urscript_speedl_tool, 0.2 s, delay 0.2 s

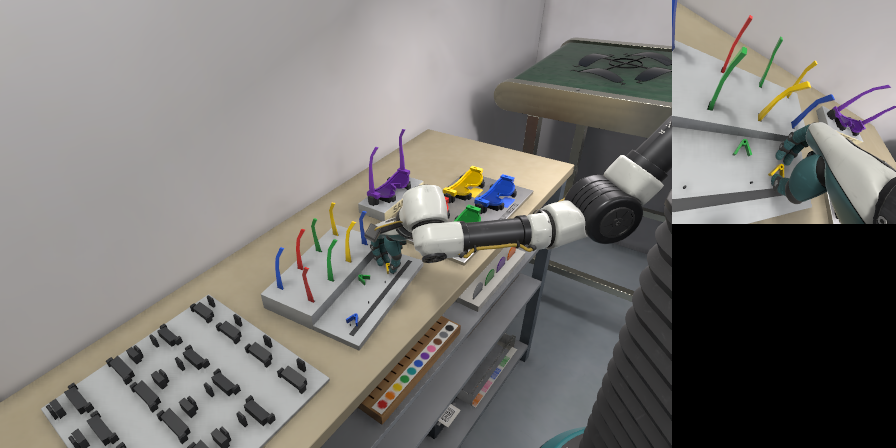R 57 668 808, 0 100 0, -47 0 88, 20, tips 15 30 124, 24 64 125, 6 65 126, -10 40 66, -21 39 59. Base. Camera 697, -5 56 82, 100 9 0

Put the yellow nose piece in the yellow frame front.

speedl(in_tool([0.000, 0.000, 0.000, 0.00, 0.00, 0.00]), a=5)
rq_move(244)
set_thumb([0.001, 0.014, 0.000])
set_index([0.000, -0.025, 0.000])
set_middle([0.000, -0.022, 0.001])
set_ring([0.000, 0.000, 0.000])
set_little([0.000, 0.000, 0.000])
set_base([0.000, 0.000, 0.00])
